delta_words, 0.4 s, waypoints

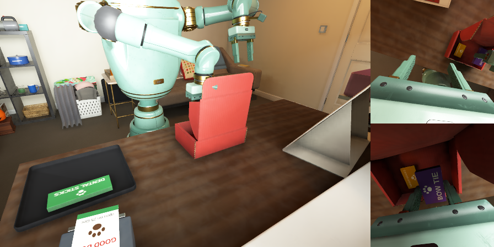R 61 290 644, -1 100 0, -89 -1 -46, 50. L 242 117 828, 15 96 -22, -81 0 -59, 76. Base. Camera 404, 0 45 89, 100 0 0

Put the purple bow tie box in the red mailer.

R right 1 down 23 near 3 tipaway 0 close 10 L right 0 B500500500
